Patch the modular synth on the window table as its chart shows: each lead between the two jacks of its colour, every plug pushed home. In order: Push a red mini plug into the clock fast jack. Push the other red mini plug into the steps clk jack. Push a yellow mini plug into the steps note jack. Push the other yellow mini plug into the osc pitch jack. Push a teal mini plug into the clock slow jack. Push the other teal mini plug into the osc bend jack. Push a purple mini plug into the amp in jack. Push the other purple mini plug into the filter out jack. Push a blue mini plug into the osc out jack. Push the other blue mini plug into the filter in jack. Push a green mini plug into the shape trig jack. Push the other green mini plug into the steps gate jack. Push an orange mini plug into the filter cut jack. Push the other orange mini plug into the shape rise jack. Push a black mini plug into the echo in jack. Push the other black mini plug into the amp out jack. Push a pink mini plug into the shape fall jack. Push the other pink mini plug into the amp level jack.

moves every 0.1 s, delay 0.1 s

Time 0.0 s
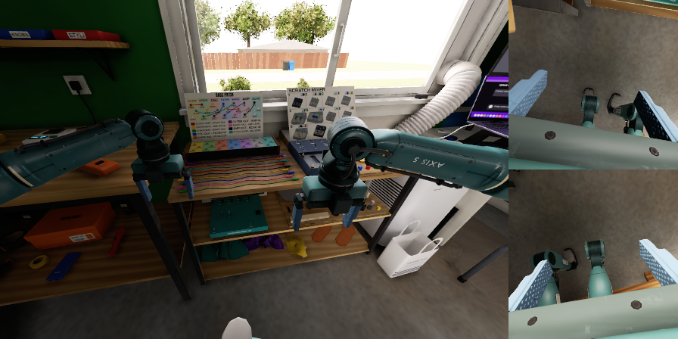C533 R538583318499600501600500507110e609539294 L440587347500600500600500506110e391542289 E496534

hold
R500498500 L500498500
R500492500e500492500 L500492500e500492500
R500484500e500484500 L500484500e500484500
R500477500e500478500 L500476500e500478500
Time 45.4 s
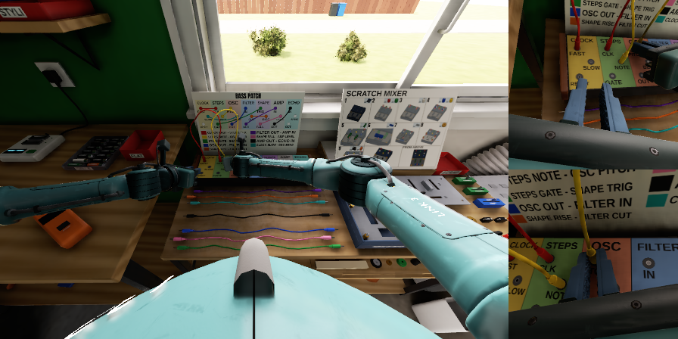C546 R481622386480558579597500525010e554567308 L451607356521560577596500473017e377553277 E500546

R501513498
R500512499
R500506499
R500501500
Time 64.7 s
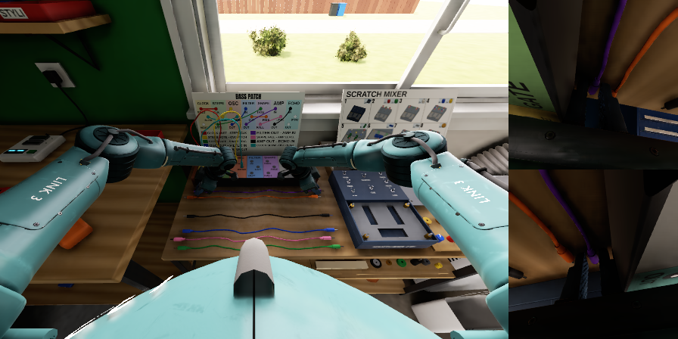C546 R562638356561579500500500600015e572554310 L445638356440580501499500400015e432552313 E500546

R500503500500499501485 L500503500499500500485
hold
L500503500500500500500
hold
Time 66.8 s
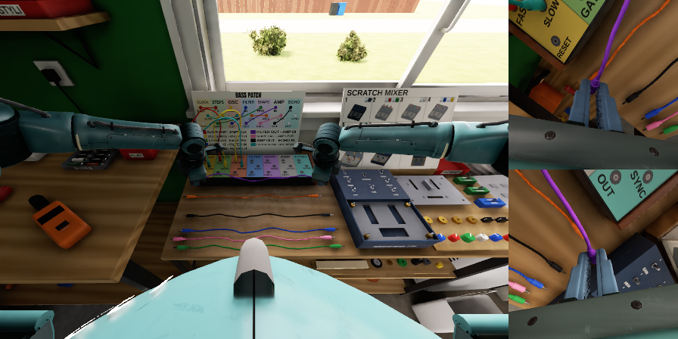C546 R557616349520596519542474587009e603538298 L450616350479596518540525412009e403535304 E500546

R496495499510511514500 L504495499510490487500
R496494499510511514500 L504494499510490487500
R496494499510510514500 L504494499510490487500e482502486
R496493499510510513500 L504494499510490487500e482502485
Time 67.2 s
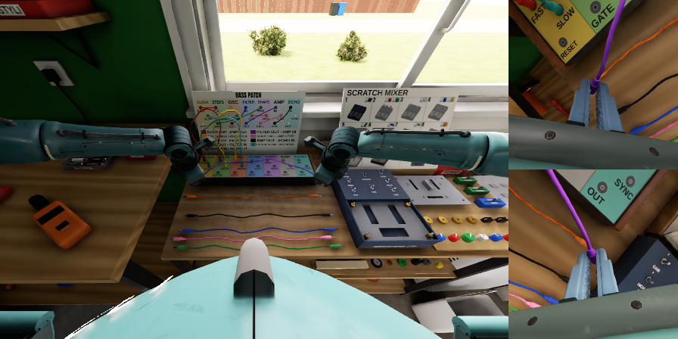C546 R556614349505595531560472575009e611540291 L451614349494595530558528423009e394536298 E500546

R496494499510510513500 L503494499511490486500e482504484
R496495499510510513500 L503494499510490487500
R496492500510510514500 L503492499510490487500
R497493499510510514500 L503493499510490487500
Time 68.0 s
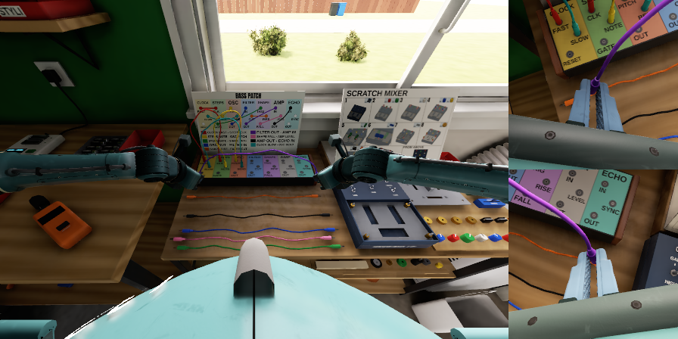C546 R552608349484579559587483546009e622545277 L455609349516580557586518452009e382542286 E500546

R475496513510510514500e491514510 L532500506508493491500
R470499519509509513500e484517518 L543504509506494492500
R471501524508508511500e480518521 L550506510506494492500
R476505530506506507500 L553506510506494493500
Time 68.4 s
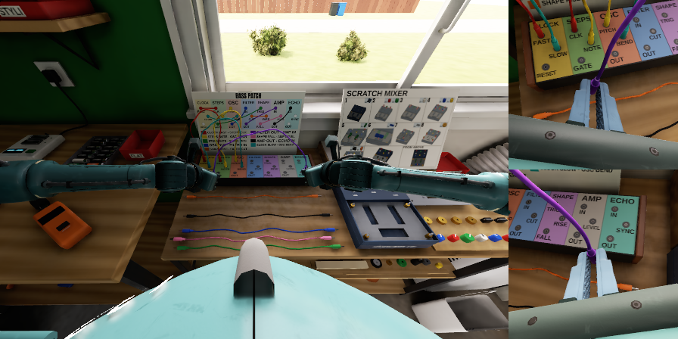C546 R542607355480567572595495532009e619551280 L469609351520571567592510462009e387549291 E500546

R482508536504504504500 L553506510506495493500e543522527
R487512540502502503500 L548507514505495493500e542518523
R489513542502501502500 L542508519505496494500
R489512541 L531509525504497496500
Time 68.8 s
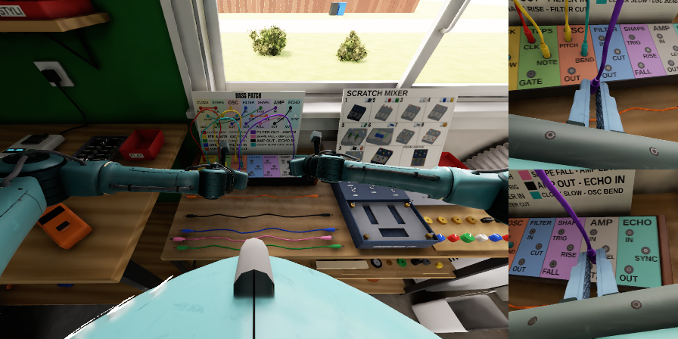C546 R535611370479562576596500526009e609557289 L490612356521564574595503470009e404557302 E500546

R489511538e474504519 L520509530503498497500
R492509530501501500500e479501515 L510508527
R496506520e486502509 L505505519501499498500
R498503510500500500500 L501503510
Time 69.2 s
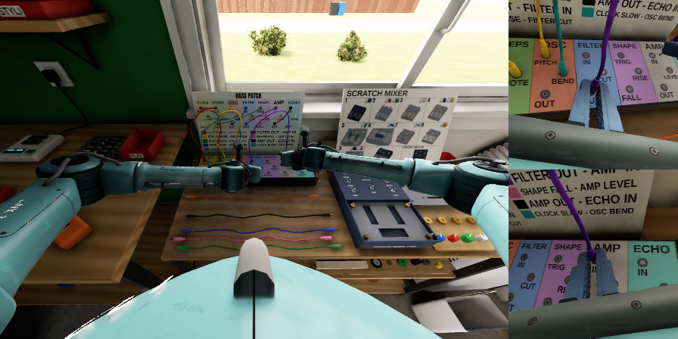C546 R531615384480560577597500525009e599560297 L498615367521561577596501473009e416562306 E500546

hold
hold
hold
hold
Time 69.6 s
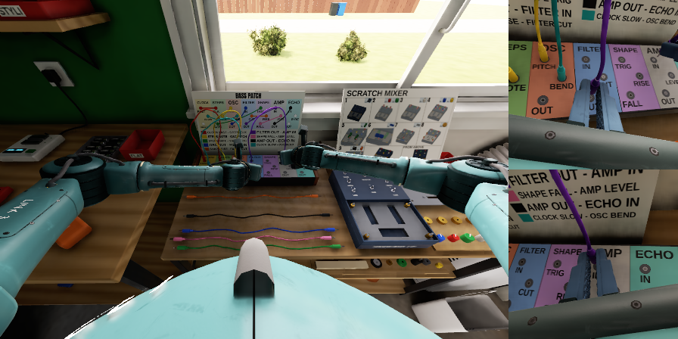C546 R530616386480560577597500526009e597560298 L498616369521560577596500474009e417563306 E500546

hold
hold
hold
hold
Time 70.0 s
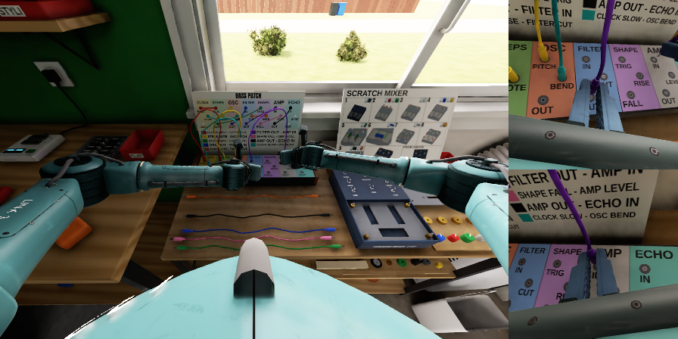C546 R530616386480561577597500526009e597560298 L498616369521560577596500474009e416563306 E500546

R501502500 L501503499
R501505500 L502506499
R500507500 L502508499
R499507500 L500507500
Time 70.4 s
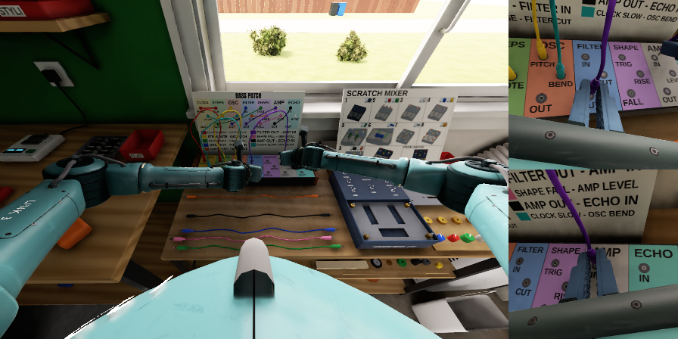C546 R531617386480561577597500526009e597560298 L499617368521560577596500474009e417564306 E500546

R500507500 L500506500
R500506500 L500506500
R500504500
hold
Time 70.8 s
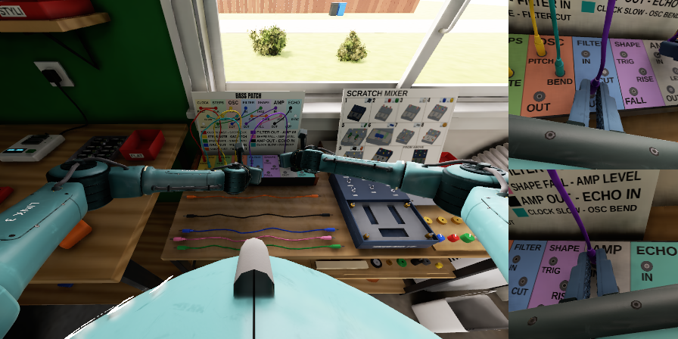C546 R530619386479560577597500526009e596562298 L499619369521560577596500474009e418565306 E500546

hold
R501507499 L500507499
R501511499 L499511499
R500514499 L499514499
R500514498 L499514499
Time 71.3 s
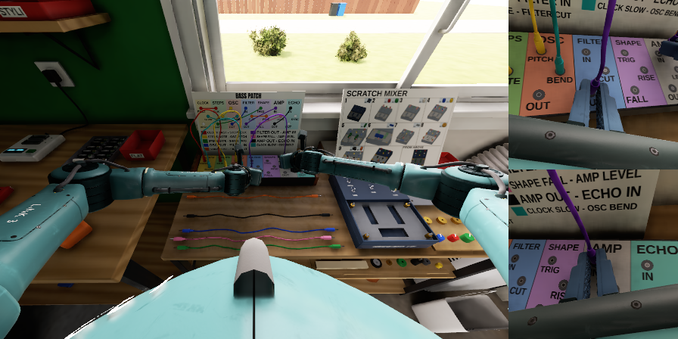C546 R530620386479559578597500526009e596564298 L499621369521559578596500474009e418567305 E500546

R501515498 L499515498498500501500
R502517498 L500517498e503502500
hold
R501511499 L499512499
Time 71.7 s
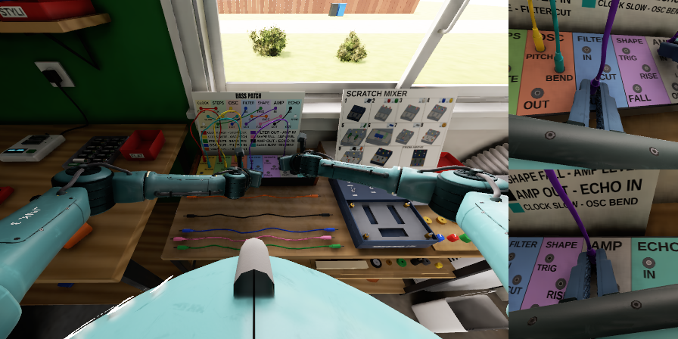C546 R530622387479558579597500526009e596565298 L499622369521558579596500474009e418568305 E500546

R501506499 L499506499
R500500500 L500501500
R500499500 L500500500
hold
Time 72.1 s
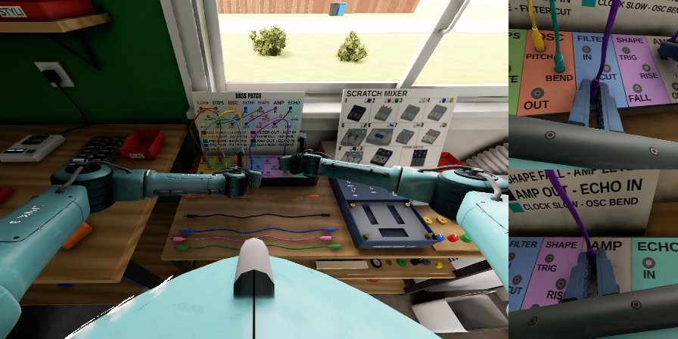C546 R530622386479560578597500526009e596565297 L499622369521559578596500473009e418567305 E500546

hold
hold
hold
hold
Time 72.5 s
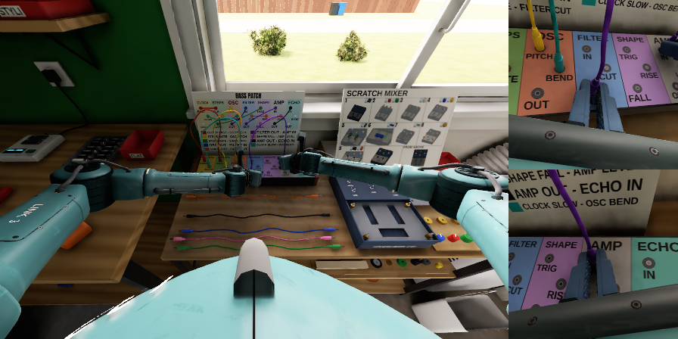C546 R530622386480560577597500526009e596564297 L499622368521560577596500473009e418567305 E500546

hold
R501499499500500500510 L500499500500500500510
R501499499500500500508 L500499500500500500508
hold
